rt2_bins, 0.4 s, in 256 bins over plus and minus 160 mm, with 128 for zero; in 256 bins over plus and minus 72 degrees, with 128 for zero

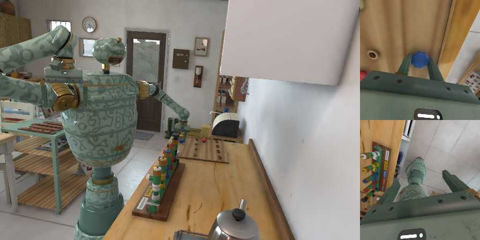R 251 -331 442, 0 0 -100, -50 -87 0, 110. L 130 614 31, 0 0 -100, -95 -32 0, 41. Base. Camera 999 -735 619, -53 80 -26, 82 57 8

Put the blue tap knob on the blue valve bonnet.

0 128 128 128 128 128 128 0 129 127 146 128 128 128 183 128 128 128
